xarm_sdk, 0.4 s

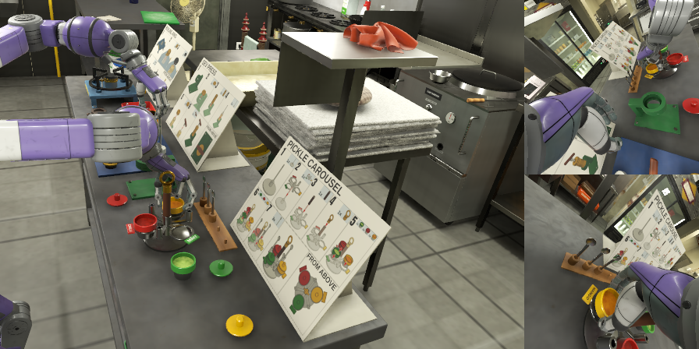R 520 -99 74, -9 -22 -97, 89 -46 2, 52, tips 15 13 125, 23 80 125, 6 80 125, -10 43 56. L 538 222 202, 0 0 -100, -66 75 -1, 33, tips 15 -23 124, 24 -70 125, 6 -70 125, -10 -40 66. Base. Camera 250 -1068 748, 41 77 -49, 90 -42 11
right.set_servo_cartesian([520.4, -98.6, 73.9, 178.6, 13.6, 62.0])
right.set_gripper_position(458)
right.move_thumb(15.2, 13.2, 124.6)
right.move_index(23.4, 79.9, 125.5)
right.move_middle(5.9, 80.0, 125.2)
right.move_ring(-10.0, 42.8, 55.5)
left.set_servo_cartesian([538.2, 221.6, 202.0, -179.7, 0.0, -138.7])
left.set_gripper_position(289)
left.move_thumb(14.8, -22.8, 124.0)
left.move_index(23.7, -70.5, 125.3)
left.move_middle(6.0, -70.4, 125.4)
left.move_ring(-9.9, -40.2, 65.8)
base.move(0.0, 0.0, 0.0)

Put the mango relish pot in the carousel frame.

right.set_servo_cartesian([520.5, -98.5, 64.7, 178.6, 13.6, 62.0])
right.set_gripper_position(324)
right.move_thumb(14.7, 19.2, 124.1)
right.move_index(23.4, 77.9, 125.5)
right.move_middle(5.9, 76.4, 124.7)
left.move_thumb(14.9, -22.4, 124.2)
left.move_index(23.6, -70.6, 125.5)
left.move_ring(-9.8, -40.2, 65.9)
base.move(0.1, 0.0, 0.0)
